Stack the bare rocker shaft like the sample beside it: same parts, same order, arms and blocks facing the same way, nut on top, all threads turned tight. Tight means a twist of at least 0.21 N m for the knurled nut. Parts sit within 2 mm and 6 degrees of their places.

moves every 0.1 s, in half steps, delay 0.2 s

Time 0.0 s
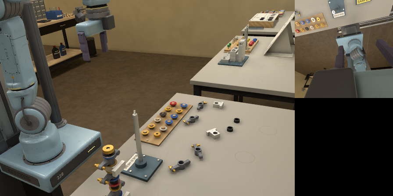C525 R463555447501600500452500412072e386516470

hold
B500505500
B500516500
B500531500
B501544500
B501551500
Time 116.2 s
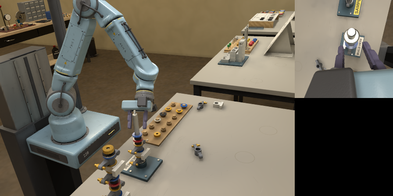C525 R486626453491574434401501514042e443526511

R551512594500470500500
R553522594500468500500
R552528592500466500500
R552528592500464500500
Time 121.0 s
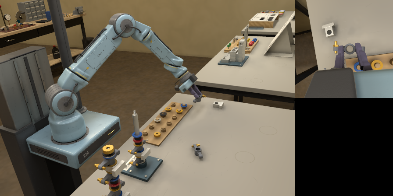C525 R551647554558574466448501414026e467555548

R467468444498538500500
R466472447498538500500
R466472447500538500500
R466474449500538500500
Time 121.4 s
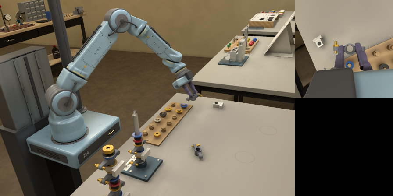C525 R544640543547574451427501431026e463550545

R469474450500538500500
R469476452500536500500
R467474451500538500500
R467474451498538500500
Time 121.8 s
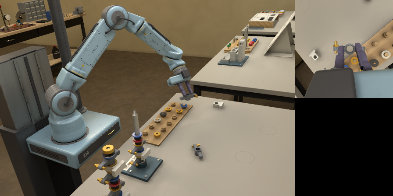C525 R537634532532574441411502455026e461546542

R467476453498538500500
R470476456500536500500
R470476456500536500500
R470476456500536500500
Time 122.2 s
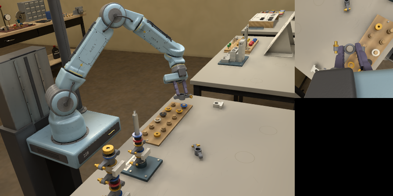C525 R530629522514574434402501481026e459543539

R468476456500538500500
R471476458500536502500
R471476458500536502500
R471476458500536500500
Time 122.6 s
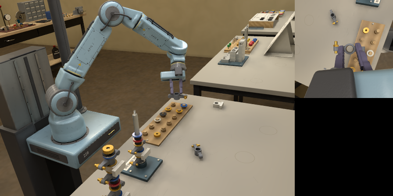C525 R523624512495575434400502509026e459541535

R471476458500538500500
R471474458498538500500
R471474460498536500500
R471474460500536500500
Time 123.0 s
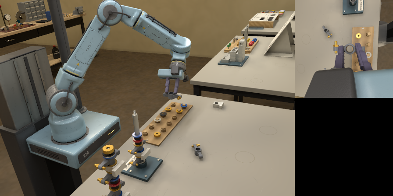C525 R516619503477575438407501536026e458539531

R471476460500536500500
R471476460500536500500
R471474460500536500500
R473474459500536500500
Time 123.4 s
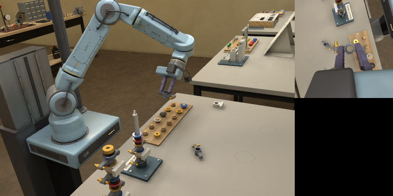C525 R510613494461575446420501560026e458538527

R473474459500536500500
R471474460500536500500
R471476458500538502500
R471476458500538502500
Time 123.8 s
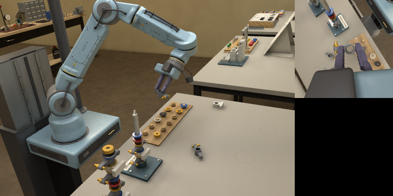C525 R504608485448575459439501579026e458536521

R473478457500536500500
R471478458500534500500
R470478454498536500500
R470480454498536500500
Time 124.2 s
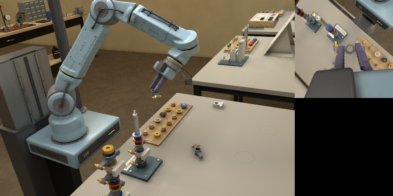C525 R497603476439575475463500593026e458535515

R467482453500536500500
R467484453500536500500
R466486449500536500500
R464490447500538500500
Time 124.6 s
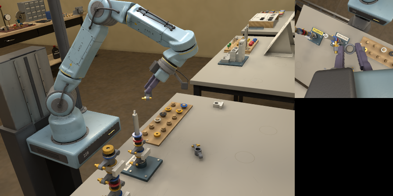C525 R490599466434575493490501599026e457534509

R463496445500536500500
R465502445500534500500
R469508450500530500500
R476512461500524500500
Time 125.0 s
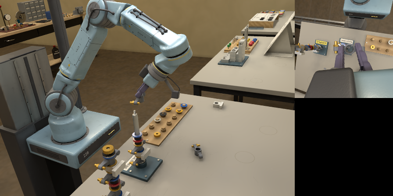C525 R482597454435575511518501598026e458534501

R486510479500514500500e502502477
R494504491
hold
hold
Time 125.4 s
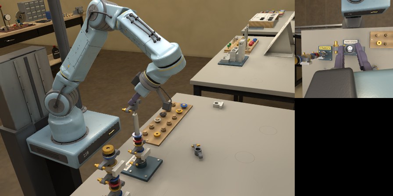C525 R478599447438575521532500595026e459536494

R502512500
R502524500
R502524500
R500518500
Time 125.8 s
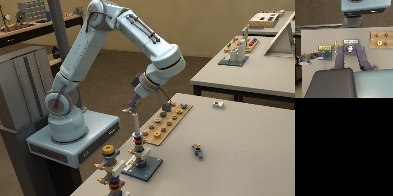C525 R478601447438575521532500595026e459536494

R500514500
R500512500
R500508500
hold
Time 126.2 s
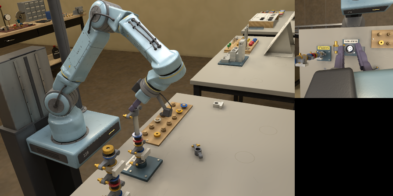C525 R478605447438575521532500595026e461537494

hold
hold
R500514500
R500534500
R502554500
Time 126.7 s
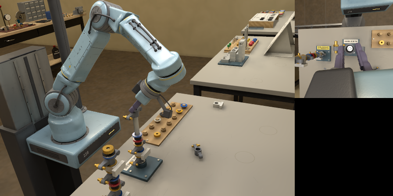C525 R478606447438575521532500595026e461538494

R502566500
R500564500
R500548500500500500500
R500528500
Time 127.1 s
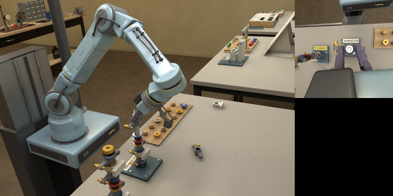C525 R478617447437575521532501595026e466542493

hold
hold
hold
R501500498500492500500
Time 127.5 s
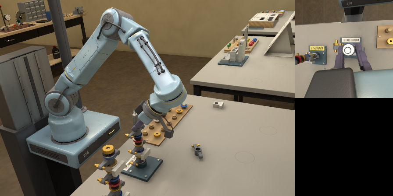C525 R478624447437575521532501595026e469545493

R501502498500484500500
R501502498500486500500
R500502498500496500510
R500500498500500500508
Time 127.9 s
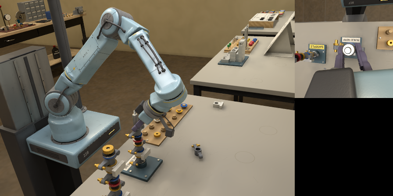C525 R479624447436575517526501596026e469544494

R499500496
hold
hold
hold
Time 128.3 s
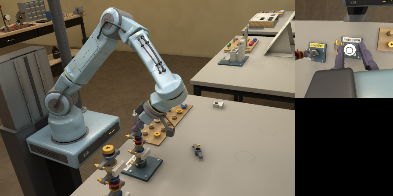C525 R479624446436575516524500597034e469544494

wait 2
R512486497
R525472494
R540460494
R551454499500500500508
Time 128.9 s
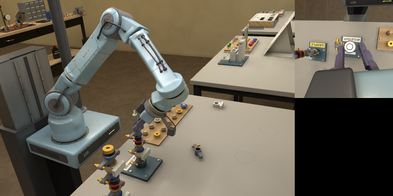C525 R480622446436575516524500597034e469545494

R563470521
R570494548
R567516570500492502500
R561528579500486500500
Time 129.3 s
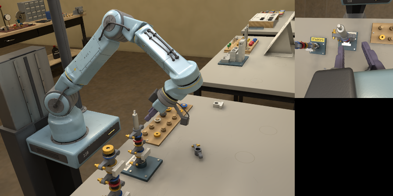C525 R492615448436575516524500597042e471546493

R553534586500482500500
R547534587500480500500
R539534589500478500500
R535534590500478500500
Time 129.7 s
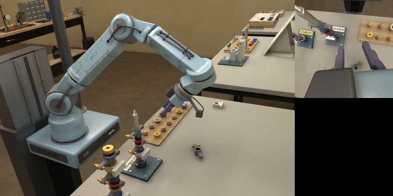C525 R505621466434575509514501599042e476551502

R532534593500478500500
R530534595500476500500
R527532592500476500500
R528536594500474500500
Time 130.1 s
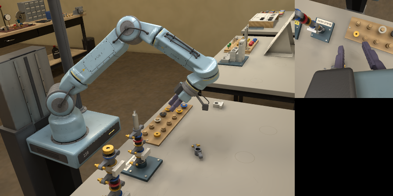C525 R513628486434575497497501600042e479555515

R530536594500474498500
R532534593501476498500
R533534591502476500500
R535534588500476500500
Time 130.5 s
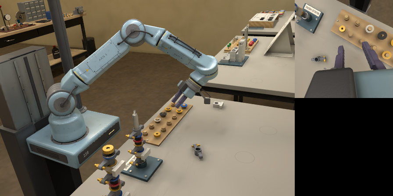C525 R519636506436575484477501597042e481561527

R536536592500476500500
R535536590500478500500
R535540588500480500500
R532544585500480500500
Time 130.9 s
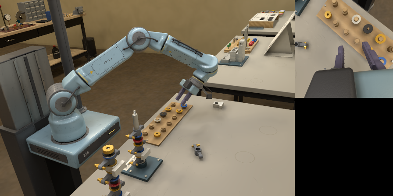C525 R527643526439575473461501592042e483570538

R521542565500486500500
R511536545500490500500
R505520521
hold
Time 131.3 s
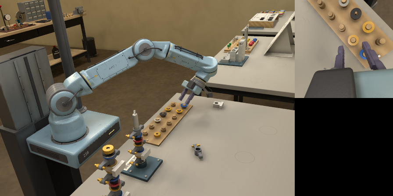C525 R533652543443575466449501586042e486585546

hold
hold
hold
R485518491
R471536483e492478500
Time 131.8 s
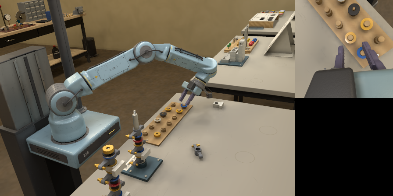C525 R533653544444575465448501585042e487588548

R471536483
R478528487
R484520494
R491508498
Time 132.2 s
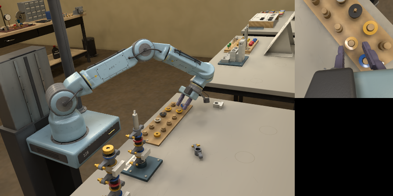C525 R529659541444575465448501586042e486585548

hold
hold
R500500500500500500483
hold
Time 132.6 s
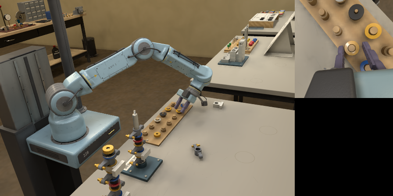C525 R526662540444575465448501586042e485584548

hold
R500500502
hold
hold
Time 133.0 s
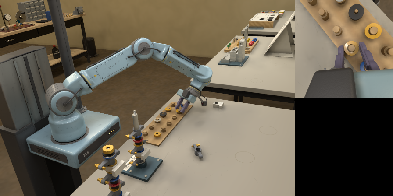C525 R526662540444575465448501586035e485584548

hold
R500486500
R497466497500498500500
R491446482500496500500
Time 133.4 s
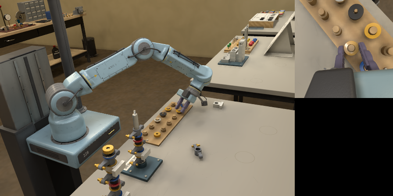C525 R526662541444575465448501586034e485584548

R484434463500492500500
R475434440500488500500
R467440426500484500500
R462446417500482500500
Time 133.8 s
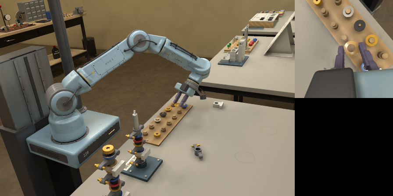C525 R524650535446575463444501583034e482575547

R462450415500482500500
R464450414500480500500
R464452416499480502500
R464452414498480500500
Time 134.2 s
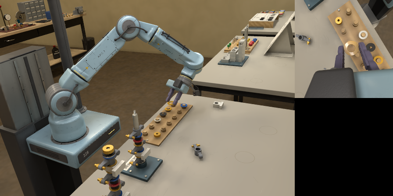C525 R516638517451575456434501575034e473558542

R464452414500480500500
R462450415500478500500
R461450413498478500500
R464452414498480500500
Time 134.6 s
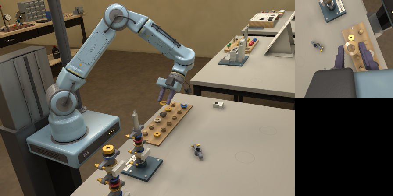C525 R508628498458575449423501564034e464545534

R464452414500480500500
R462452415500480500500
R462452417498480500500
R465452418498482500500
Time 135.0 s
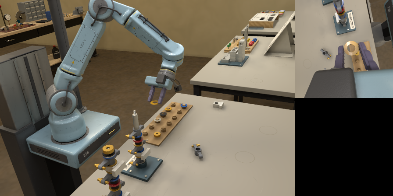C525 R499617480467575443414501551034e453534526

R462450415500482500500
R460458415500484500500
R462466417498484500500
R468484430498490500500
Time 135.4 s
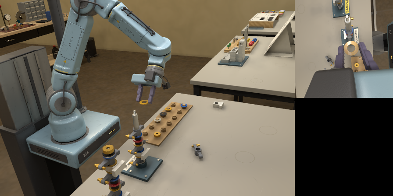C525 R491607461475575439408501538034e441525516

R475500451500496500500
R488504476
hold
R500500500
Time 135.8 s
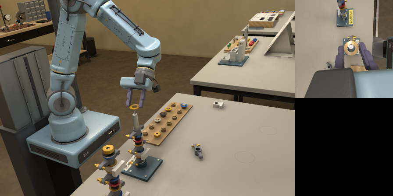C525 R484605448479575437405501532034e434522510

hold
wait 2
R502516500
R501530498
R500528498
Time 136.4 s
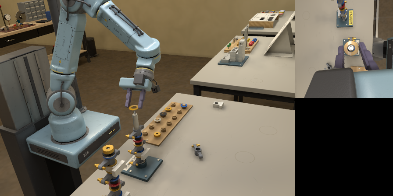C525 R484605448479575437405501532034e434522510

R498520500
R500514500
R502514500
R500508500
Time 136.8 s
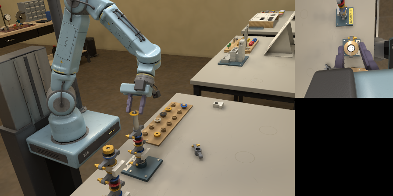C525 R484610447479575437405501532034e438523510

hold
hold
R500510500
R500522500
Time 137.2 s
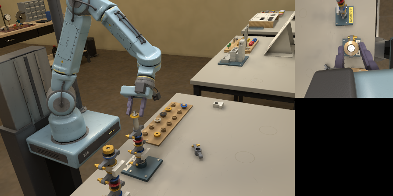C525 R484612447479575437405501532034e439524510

R500536500
R500546500
R500544500
R500534500
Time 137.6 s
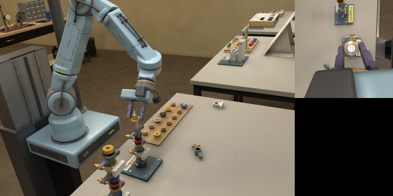C525 R484616447479575437405501532034e442525511

R500520500
R500510500500500500510
R502502500500500500508
R504500499
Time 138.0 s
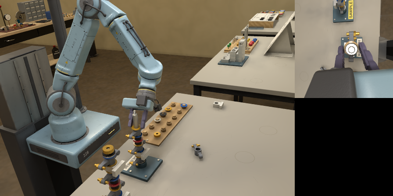C525 R484624447479574437405501532034e448528512

R504500499
hold
hold
hold
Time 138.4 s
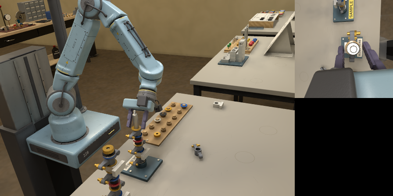C525 R485624447479574437405501532042e449529512

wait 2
R502488510
R508476523
R514464538
R523462552500498500494
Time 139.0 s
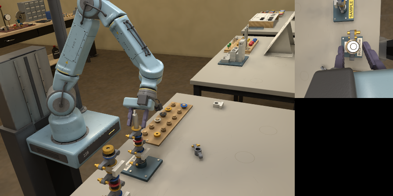C525 R485622449479574437405501532042e448528512

R538478569502490500500
R551498580504482499500
R558514582506476499500
R560522582508472498500
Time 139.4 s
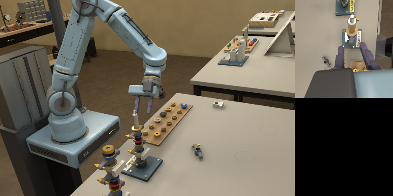C525 R492617461483575437404501528036e443526515

R560526582508472500500
R560528582508470500500
R561530579508468500500
R563530579510468499500
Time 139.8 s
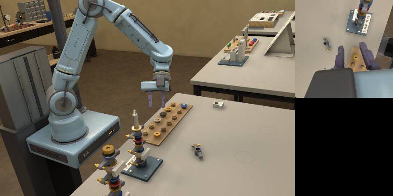C525 R505621479496579438400501508036e446528521

R563528579510468499500
R561528577508466500500
R561528577509466502500
R563528577509466502500
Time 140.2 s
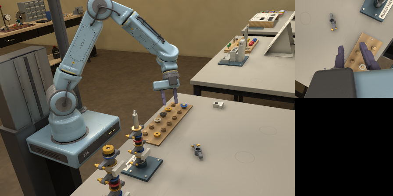C525 R519627497510582444401501483036e451532526

R564528574509466502500
R565528576509466504500
R565526578509466504500
R563526579509466504500
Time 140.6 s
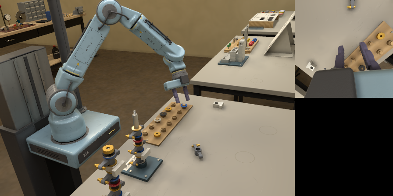C525 R533634514522586454409501458036e458538530

R561526577507466504500
R563528579507466504500
R561526579507468504500
R561526579508468506500
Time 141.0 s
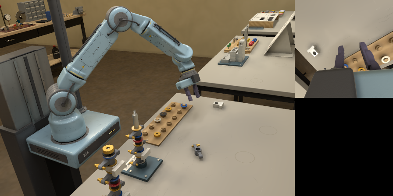C525 R547639531529589465423500437036e466546532

R559528580506468507500
R560532582505470505500
R559536580505472505500
R555536571503474505500
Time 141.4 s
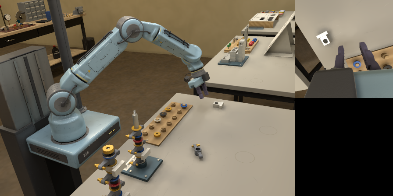C525 R560645549532592476440500420036e476557534

R544534553503480503500
R532530537502486501500
R518518516
R507506504500498500500
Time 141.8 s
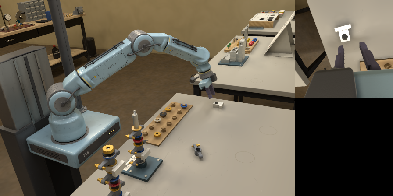C525 R570653563532593484454500411036e485574539

hold
hold
R507524496
R515544492
